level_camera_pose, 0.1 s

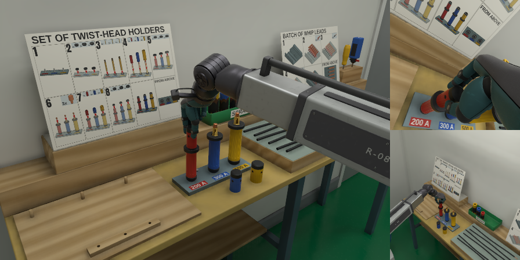R -9 393 825, 0 100 0, -33 0 94, 21, tips 12 27 121, 23 60 122, 6 65 123, -8 30 72, -16 30 63. Base. Camera 572, 1 43 90, 100 -1 0
R498598456500600500467500594021t500500500i500500500m500500500r500500500l500500500 B500500500

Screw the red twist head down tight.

R498598457501600500496500600006t507527489i498489496m500484493r500499496l501499497
